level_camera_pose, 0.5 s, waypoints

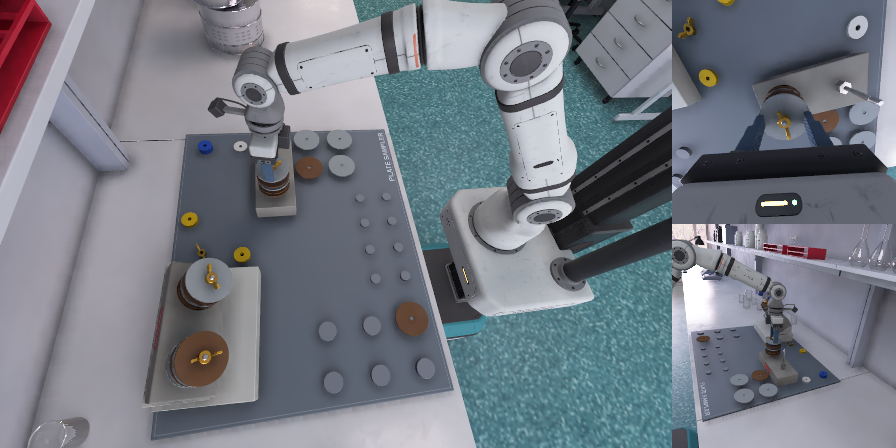R -90 557 428, 0 100 1, 5 -1 100, 56. Base. Camera 710, 9 89 45, 99 -10 0
R477639357500600501505499600056 B500500500

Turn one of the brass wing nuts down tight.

R477639357500600501505499600008
